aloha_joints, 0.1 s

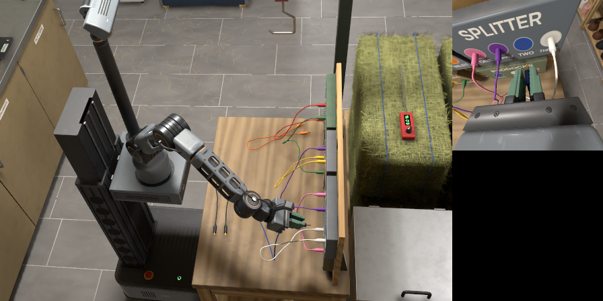R joints 34 35 82 -107 -32 -91, 653 -291 267, 85 3 -52, 3 -100 -1, 12. Torso joints 524. Base. Camera 699 -1162 1812, -17 59 -79, 98 14 -10
[0.601, 0.605, 1.435, -1.869, -0.559, -1.583, 0.12, 0.524, 0.000, 0.000, 0.000]

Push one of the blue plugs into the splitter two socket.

[0.578, 0.654, 1.360, -1.904, -0.544, -1.529, 0.00, 0.524, 0.000, 0.000, 0.000]
